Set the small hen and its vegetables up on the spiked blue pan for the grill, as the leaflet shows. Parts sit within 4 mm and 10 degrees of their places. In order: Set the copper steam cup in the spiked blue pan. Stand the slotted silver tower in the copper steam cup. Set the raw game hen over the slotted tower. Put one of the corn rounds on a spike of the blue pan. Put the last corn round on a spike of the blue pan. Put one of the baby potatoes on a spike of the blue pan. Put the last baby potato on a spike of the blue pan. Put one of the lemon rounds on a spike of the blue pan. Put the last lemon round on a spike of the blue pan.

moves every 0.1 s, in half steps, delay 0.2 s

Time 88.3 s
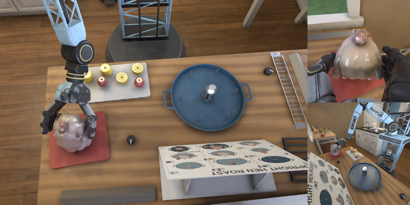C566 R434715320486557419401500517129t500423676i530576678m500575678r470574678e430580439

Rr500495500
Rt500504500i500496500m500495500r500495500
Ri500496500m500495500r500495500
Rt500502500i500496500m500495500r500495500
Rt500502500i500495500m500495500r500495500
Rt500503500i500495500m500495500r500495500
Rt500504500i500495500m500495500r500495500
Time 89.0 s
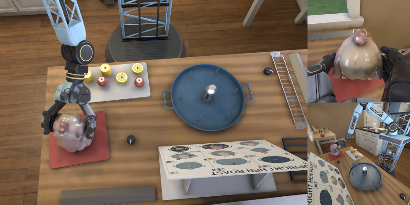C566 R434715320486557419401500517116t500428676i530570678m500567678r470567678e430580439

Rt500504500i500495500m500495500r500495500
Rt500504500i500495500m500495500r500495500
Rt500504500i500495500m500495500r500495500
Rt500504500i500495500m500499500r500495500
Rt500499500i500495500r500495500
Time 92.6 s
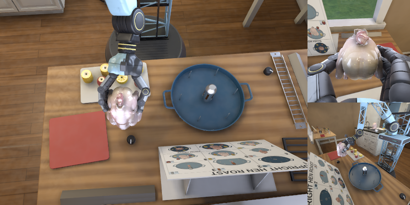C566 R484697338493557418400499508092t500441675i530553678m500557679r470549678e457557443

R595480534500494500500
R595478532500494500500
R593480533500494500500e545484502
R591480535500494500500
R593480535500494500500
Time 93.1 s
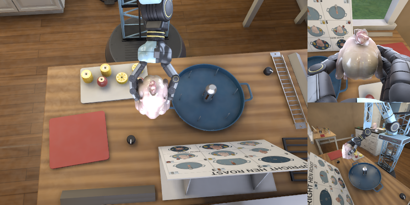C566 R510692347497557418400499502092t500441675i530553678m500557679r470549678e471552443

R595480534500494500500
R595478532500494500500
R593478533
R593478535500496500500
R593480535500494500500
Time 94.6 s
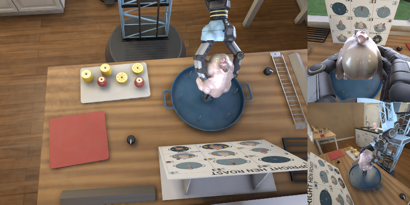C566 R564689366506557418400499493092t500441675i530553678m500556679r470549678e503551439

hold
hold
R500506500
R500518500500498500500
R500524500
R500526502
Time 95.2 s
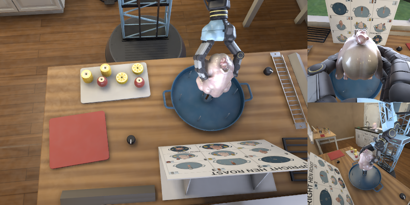C566 R564690366506557418400499492092t500441675i530553678m500556679r470549678e503551438

R500530502
R498538502
R498542500
R498542502
R498542502
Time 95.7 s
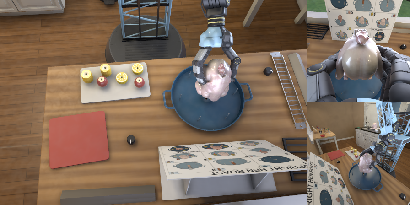C566 R565699366506557418400499492092t500441675i530553678m500556679r470549678e503559430

R498542502
R498540502
R500532502
R500516502
hold
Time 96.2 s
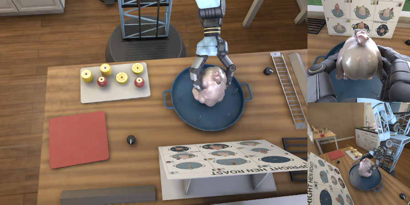C566 R564711366506557418400499491092t500441675i530553678m500556679r470549678e505570421

hold
hold
hold
R500498502
R501502504
R503506506
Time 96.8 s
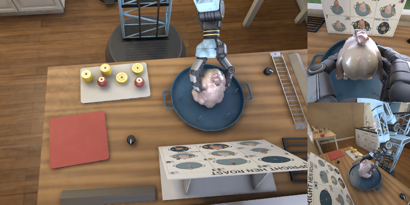C566 R565714366506557418400499492092t500441675i530553678m500556679r470549678e506572419

R501508504
R500508502
R500506502
R500496502
hold
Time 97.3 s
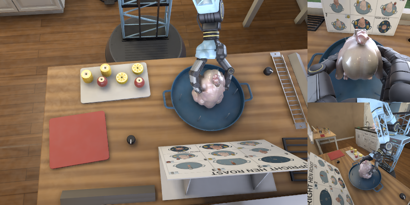C566 R565716366506557418400499492092t500441675i530553678m500556679r470549678e507574417

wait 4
R500500500t500515500i500494500m500489498r500494500
Rt500511502m500492500r500495500
Rt500499504i500511502m500503502r500513502
Rt500482505i500539498m500514503r500541498
Rt500470500i500559485m500528500r500562486
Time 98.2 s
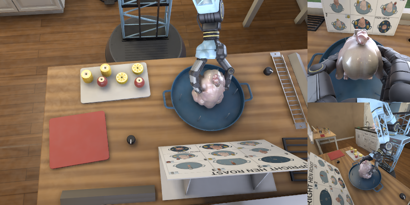C566 R565716366507557418400499492093t500441676i530554679m500557678r470550679e507574417

Rt500472498i500556478m500523499r500552484
Rt500481496i500529485m500515498r500533484
Ri500513491m500509498r500518487
Rt500495499i500507494r500510491
Rt500497499m500502499
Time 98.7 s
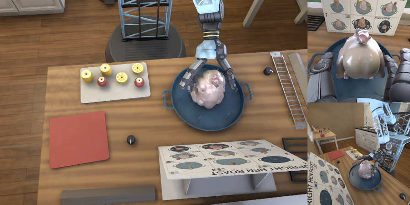C566 R565716366506557418400499492151t500411677i530618662m500585679r470617664e507574417

R498488511t500502499m500496499
R498470523t500507500m500492500
R497446541t500510500m500490500
R495428556t500511500m500490500
R488418557502502500500t500509500m500490500
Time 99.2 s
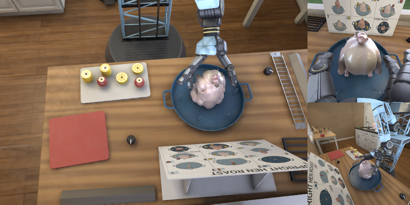C566 R565712369506557418400499491147t500413676i530624657m500583678r470619662e506571419

R476418551502504500500t500507499m500490499
R456428530504510499500t500506499m500489500
R429442498506518497500t500506499m500489500
R406458474508524497500t500507500m500489500
R395474469510524496500t500508500m500489500
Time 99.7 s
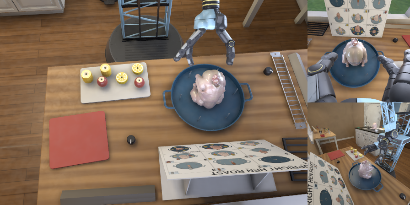C566 R557692381503559419400500497118t500425676i530624657m500567678r470619662e503550440

R393488480511528496500t500509500m500488500
R391502492511534496500t500509500m500495500e469482530
R393516504513538496500t500509500m500495500e472494513
R396530512513538494500t500509500m500497500
R400538519513538494500t500509500
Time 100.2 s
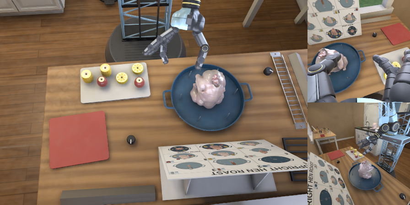C566 R529688376485566427403504523093t500436676i530624657m500553678r470619662e493540454

R401542523513538496500t500499500m500498500
R402542523513536496500t500505500i500497503m500487499r500503497
R401542523513532496500t500499500i500501500m500499500r500505495
R399540524512528498500t500504500m500502500r500506495
R397538524508524499500t500504500
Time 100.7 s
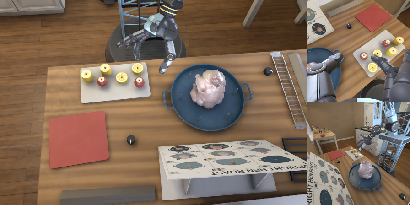C566 R501699382467576444417504555078t500443676i530623658m500544678r470618662e486542452

R397536524508520497500e448516493
R396534522508518497500t500503500i500499501m500494500r500502498e445516497
R398532522506520499500t500502500i500499500m500501500r500501499e451516496
R404534521506520499500m500501500e454518494
R422534516506516499500i500501499e459520489
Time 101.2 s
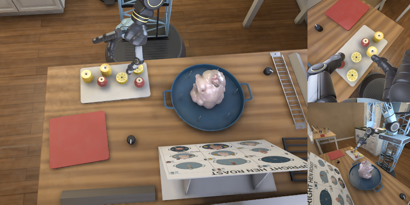C566 R473709388459581457430502571076t500447676i530625657m500547678r470624658e473546450

R453534510
R482528503i500501500
R496512501500500500500
hold
hold
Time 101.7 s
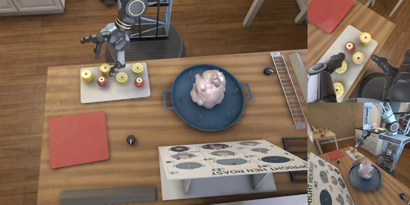C566 R459717391456582464436500577078t500448676i530625656m500549678r470624657e464551447

hold
hold
R500500500
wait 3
Rt500501500m500499500
R500504500t500505500m500495500
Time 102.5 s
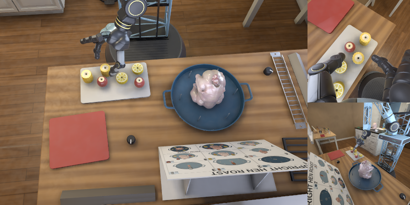C566 R459717391456582464436500577078t500448676i530625657m500549678r470624657e463552447

R500510500t500508500
R500512500t500505500m500495500
R500512500t500505500m500495500
R500510500t500505500m500495500
R500512500t500505499i500499501m500493499r500499501
R502512500t500501500i500499500m500499500r500500499
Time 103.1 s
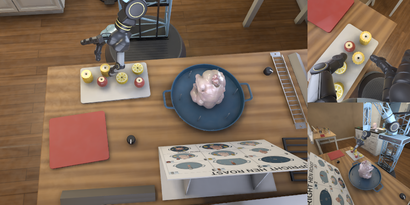C566 R459719391456582464436500577066t500454676i530625657m500543678r470624657e462554444

R502512502t500502500m500498500
R500510502t500501500i500501499m500501501r500501499
R500510500i500505496
R500512500i500505496
R500510500
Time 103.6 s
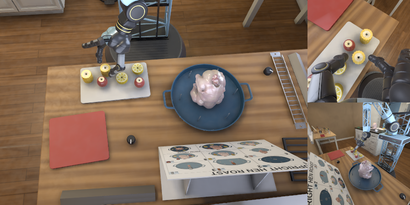C566 R459722391456582464436500577058t500458676i530620661m500539678r470624657e461556442

hold
hold
Rt500501500i500501499m500498500
Rt500505500m500495500
Rm500494500
Rt500505500m500494500
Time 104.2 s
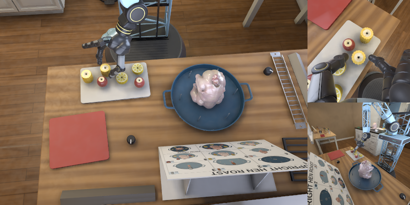C566 R459724391456582464436500577058t500458676i530623658m500539678r470625657e460558440

Rt500505500m500494500
Rt500505500m500494500
Rt500505500m500494500
Rt500505500m500494500
Rt500502500m500497499r500499501
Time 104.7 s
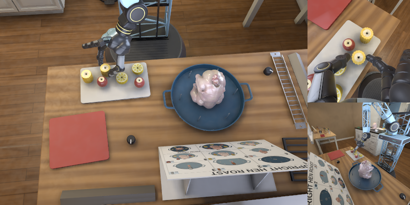C566 R459724391456582464436500577043t500465676i530623659m500531678r470625657e460558440

Rt500504498i500499500m500492497r500496503
Rt500507498i500495504m500488496r500493506
Rt500508498i500492507m500487496r500493506
Ri500493506r500492506
Rt500508498i500494504r500492506
Rr500492506
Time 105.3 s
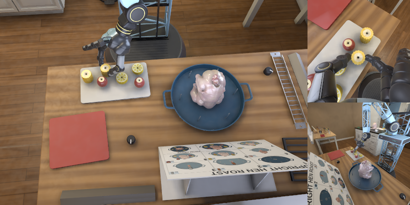C566 R459724391456582464436500577039t500466676i530616665m500528678r470619662e460558440

Ri500497502r500492505
Rr500492505
Rr500492505
R502482500r500492505
R504458499
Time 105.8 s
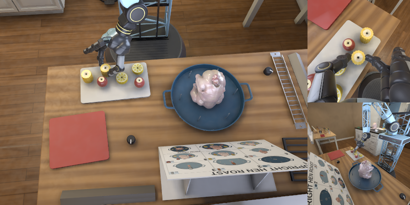C566 R459724391456582464436500577038t500467676i530605672m500528678r470607670e460558440

R528440497500502500500
R559436492500504500500
R587440485500506500500e567462525
R599446485500508500500e564472515
R601450485502508500500e561478512
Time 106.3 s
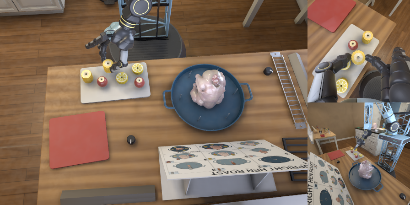C566 R465713390456582464437500578038t500467676i530605672m500528678r470599675e469549448

R602452482502506500500e557482511
R602450482500506500500e550486510
R603450484500508500500e544490507
R601448487500508500500e539492505
R599446485500508500500
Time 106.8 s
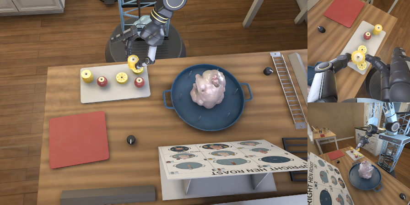C566 R492699386453582467442500582038t500467676i530605672m500528678r470599675e485543452

R599444485500508500500
R599442487500510500500
R597440487500514500500
R595440488500516500500
R591438488500516500500
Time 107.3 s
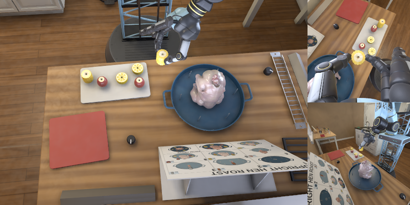C566 R519684383451582471450500586038t500467676i530605672m500528678r470599675e495541453

R592436490500518500500
R596442490500520500500
R603456484500520500500
R606484480500518502500e555548442
R606512480500518502500
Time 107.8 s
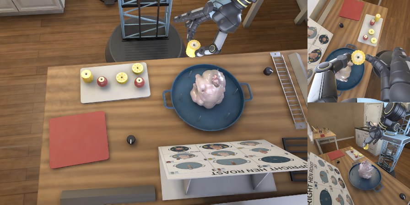C566 R545668380447582479465500593038t500467676i530606672m500528678r470599675e506543449

R599542477500514500500
R589564476500510500500
R577580477498508500500
R571588478498508500500
R567590478498508500500
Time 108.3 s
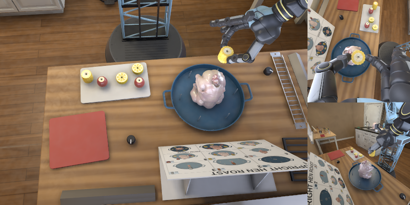C566 R572672375444582489479499598038t500467676i530606672m500528678r470599675e523559433

R565592479498508498500
R557592480498506498500
R550590483500504498500
R531576489
R511556494
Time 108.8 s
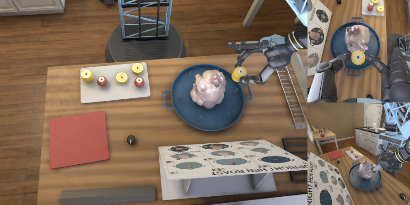C566 R590696370443582493487500599038t500467676i530606672m500528678r470599675e541582420

R500528498
hold
R498500500
hold
hold
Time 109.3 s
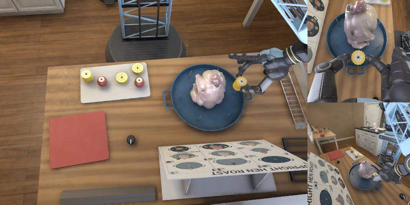C566 R595709368443582493488500599038t500467676i530606672m500528678r470599675e546591417

hold
hold
hold
R498500498
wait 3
R502500500
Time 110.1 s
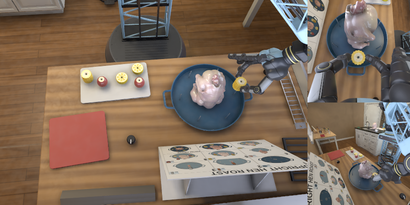C566 R594709368444582493488500599038t500467676i530606672m500528678r470599675e545591417

R503502495
R503502491
R500504490
R499506494
R500510498
R500512500
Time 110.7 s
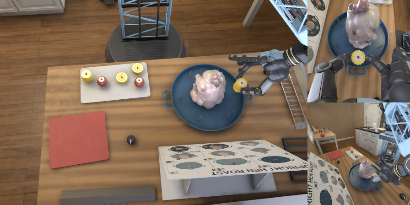C566 R595709367444582493488500599038t500467676i530606672m500528678r470599675e546592416

R500512500
R500510500
R500510502
R500510500
R498506500
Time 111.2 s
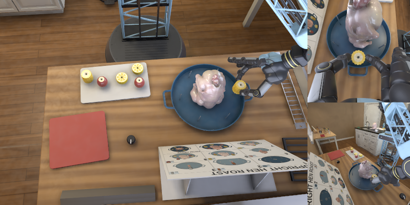C566 R595712366443582493488500599038t500467676i530606672m500528678r470599675e547594416

hold
hold
hold
R500518500
R500538500
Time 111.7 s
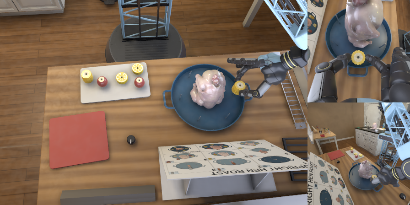C566 R595714366444582493488500599038t500467676i530606672m500528678r470599675e547595415

R500546500
R500542500
R500530500
R500522500
R500512500
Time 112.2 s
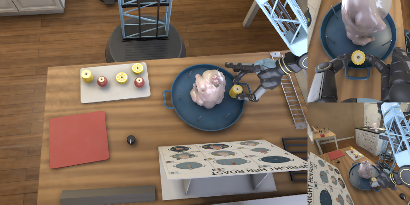C566 R595723367443582493488500599038t500467676i530606672m500528678r470599675e549600414

hold
hold
R500500500
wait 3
Rt500506498i500502499m500490497
Rt500503499i500501499m500496499
Rt500499500i500499500m500500501
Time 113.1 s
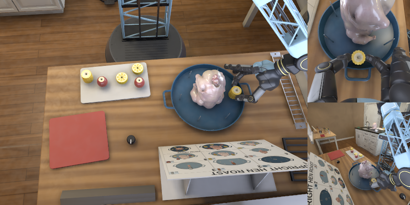C566 R595725366444582493488500599038t500467675i530606672m500529678r470599675e549602413

Ri500499500m500501500
Rt500499500
Rt500499500i500501500m500501499
Rt500497500m500502500
Rt500493500i500504497m500507500r500506497
Rt500494500i500510492m500506500r500514491
